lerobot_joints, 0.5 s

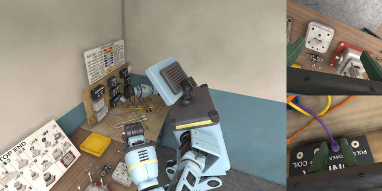R joints 90 50 -62 86 46 -65 45, 686 -377 49, 63 -10 -77, 16 99 0, 26. L joints 131 75 -74 130 113 -110 60, 340 336 229, 0 0 -100, -1 100 0, 110. Torso joints 410. Base. Camera 225 748 870, 16 -84 -52, -98 -21 4
{"right_j1.pos": 89.6, "right_j2.pos": 49.9, "right_j3.pos": -62.3, "right_j4.pos": 85.7, "right_j5.pos": 45.9, "right_j6.pos": -65.5, "right_j7.pos": 45.2, "right_grip.pos": 23, "left_j1.pos": 130.7, "left_j2.pos": 75.1, "left_j3.pos": -74.1, "left_j4.pos": 129.9, "left_j5.pos": 112.8, "left_j6.pos": -110.0, "left_j7.pos": 59.8, "left_grip.pos": 100, "t1.pos": 409.6, "forward.pos": 0.0, "left.pos": 0.0, "turn_left.pos": 0.0}

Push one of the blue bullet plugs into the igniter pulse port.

{"right_j1.pos": 94.1, "right_j2.pos": 48.6, "right_j3.pos": -61.3, "right_j4.pos": 82.9, "right_j5.pos": 54.5, "right_j6.pos": -74.7, "right_j7.pos": 39.5, "right_grip.pos": 23, "left_j1.pos": 130.6, "left_j2.pos": 75.0, "left_j3.pos": -74.1, "left_j4.pos": 129.8, "left_j5.pos": 112.8, "left_j6.pos": -110.0, "left_j7.pos": 59.8, "left_grip.pos": 100, "t1.pos": 409.6, "forward.pos": 0.1, "left.pos": 0.0, "turn_left.pos": 0.0}
